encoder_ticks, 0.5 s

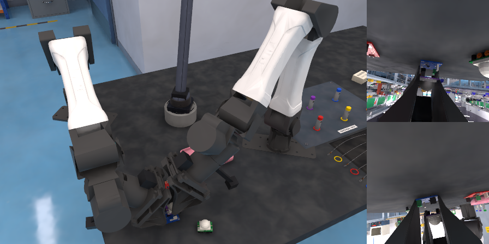R joints 36 41 79 53 42 -81, 372 44 13, -37 64 -67, -87 -50 0, 29. L joints 32 -2 140 -5 71 -21, 351 74 31, 42 -63 -65, 86 51 6, 23. Camera 741 186 590, -76 -18 -62, -23 97 0
2455,2515,2948,2655,2531,1121,29,2408,2028,3640,1993,2859,1808,23

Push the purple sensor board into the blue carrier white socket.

2455,2515,2948,2655,2531,1121,25,2408,2034,3640,1988,2862,1803,13
